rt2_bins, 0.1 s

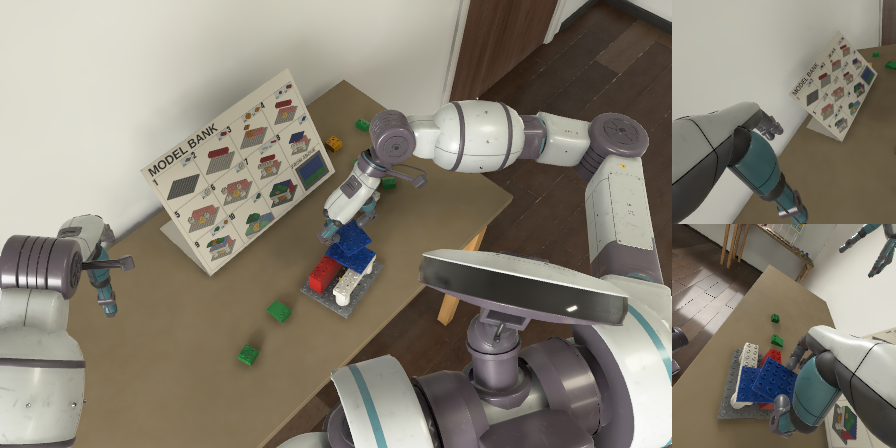R 586 91 122, 1 0 -100, -31 95 0, 29, tips 24 24 134, 25 92 136, 9 55 80. L 498 552 332, 0 1 -100, -100 0 0, 119, tips 22 14 152, 30 -130 154, 6 -130 154. Base. Camera -93 308 1240, 53 -15 -84, -28 -96 0

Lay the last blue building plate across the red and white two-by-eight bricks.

0 115 138 125 127 128 147 225 128 128 128 128 128 128 128 128 128 128 128 128 128 128 128 0 128 128 128 128 128 128 128 128 128 128 128 128
